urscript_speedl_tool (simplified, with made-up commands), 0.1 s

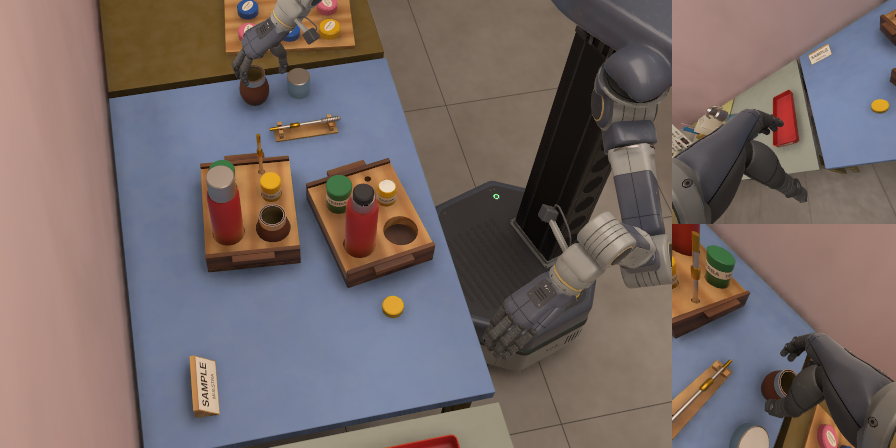R -142 1534 1407, 0 100 0, -94 0 -34, 72, tips 15 3 124, 24 91 125, 6 90 125, -10 40 66, -21 39 59. L 329 1395 710, 0 100 0, 87 0 49, 96, tips 15 12 123, 21 -106 124, 4 -106 125, -13 -107 122, -28 -104 102. Base. Camera 1657, 1 84 55, 100 -1 0

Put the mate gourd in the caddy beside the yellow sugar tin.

right: speedl(in_tool([-0.119, 0.037, 0.017, 0.00, 0.00, 0.00]), a=5)
right: rq_move(63)
right: set_thumb([0.000, 0.000, 0.000])
right: set_index([0.000, 0.000, 0.000])
right: set_middle([0.000, 0.000, 0.000])
right: set_ring([0.000, 0.000, 0.000])
right: set_little([0.000, 0.000, 0.000])
left: speedl(in_tool([0.000, 0.000, 0.000, 0.00, 0.00, 0.00]), a=5)
left: rq_move(0)
left: set_thumb([0.000, 0.000, 0.000])
left: set_index([0.000, 0.000, 0.000])
left: set_middle([0.000, 0.000, 0.000])
left: set_ring([0.000, 0.000, 0.000])
left: set_little([0.000, 0.000, 0.000])
set_base([0.000, 0.000, 0.00])
